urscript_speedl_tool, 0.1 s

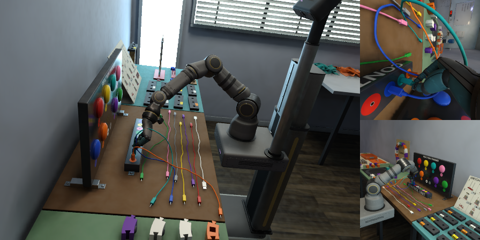R -104 652 938, -61 77 -21, 32 0 -95, 0, tips 12 32 105, 14 45 106, 6 36 59. Base. Camera 734, 6 48 88, 99 -12 0

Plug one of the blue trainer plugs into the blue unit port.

speedl(in_tool([0.020, -0.009, 0.019, 0.00, 0.00, 0.00]), a=5)
rq_move(254)
set_thumb([0.000, 0.000, 0.000])
set_index([0.000, 0.000, 0.000])
set_middle([0.000, 0.000, -0.014])
set_base([0.000, 0.000, 0.00])
